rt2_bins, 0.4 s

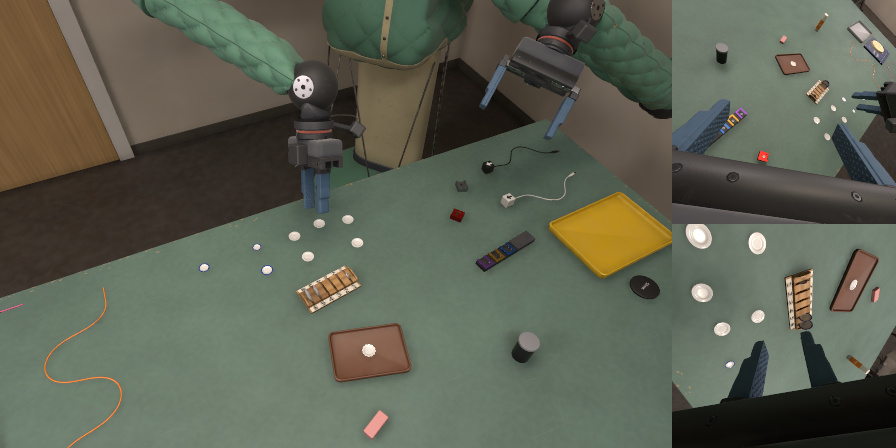R 791 156 122, 49 24 -84, 37 81 45, 36. L 579 441 266, 81 -14 -57, -2 -98 22, 110. Camera 1319 444 766, -59 -28 -76, -42 91 0

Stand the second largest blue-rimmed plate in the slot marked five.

0 124 125 126 132 124 131 171 128 128 128 128 128 128 0
